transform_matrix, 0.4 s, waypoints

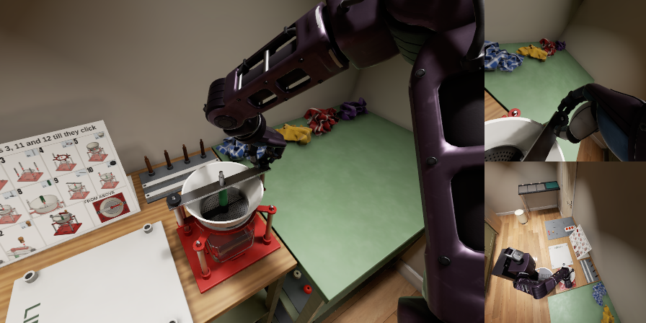R 499 -162 258, 1 0 -100, 36 -93 0, 24, tips 10 20 104, 22 55 105, 6 59 105, -8 35 49, -18 33 44. Base. Head -14 41. Camera 134 -21 594, 73 -18 -66, -24 -97 0
matrix: 0.931 0.364 0.006 0.499 0.364 -0.931 -0.001 -0.162 0.005 0.003 -1.000 0.258; gripper: 0.024; thumb: 0.010 0.020 0.104; index: 0.022 0.055 0.105; middle: 0.006 0.059 0.105; ring: -0.008 0.035 0.049; little: -0.018 0.033 0.044
base: 0.000 0.000 0.000
head: -0.244 0.715

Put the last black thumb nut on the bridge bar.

matrix: 0.281 0.960 -0.001 0.497 0.960 -0.281 0.007 -0.161 0.006 -0.003 -1.000 0.258; gripper: 0.032; thumb: 0.012 0.017 0.104; index: 0.020 0.061 0.105; middle: 0.007 0.062 0.106; ring: -0.008 0.033 0.053; little: -0.018 0.032 0.047
